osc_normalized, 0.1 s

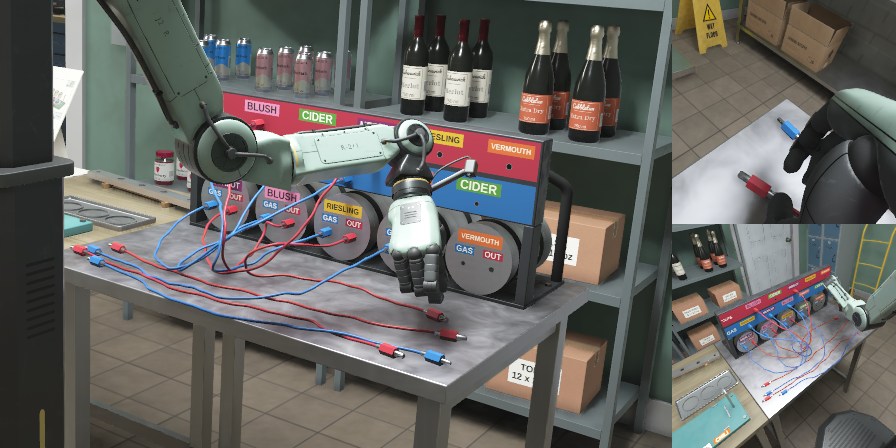R 479 -360 61, 16 -26 -95, -94 -34 -6, 12, tips 22 34 128, 23 78 131, 8 52 89, -13 48 79. Base. Camera -860 -985 558, 82 51 -25, 54 -84 7

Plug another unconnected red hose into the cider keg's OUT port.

[-0.005, -0.010, -0.054, -0.004, 0.023, -0.047, 0.79, 0.000, 0.000, 0.000, 0.000, 0.000, 0.000, 0.000, 0.000, 0.000, 0.000, 0.000, 0.000, 0.000, 0.000, 0.000]
